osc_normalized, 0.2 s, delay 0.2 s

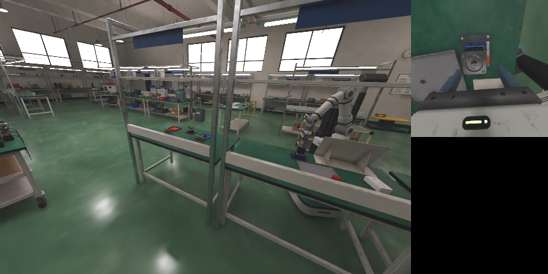R 210 -440 974, 1 0 -100, -92 39 -1, 86. Base. Camera 1557 -1317 1492, -93 -8 -37, -10 99 3

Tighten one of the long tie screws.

[-0.005, 0.016, -0.001, -0.003, 0.006, 0.216, -0.57, 0.000, 0.000, 0.000]
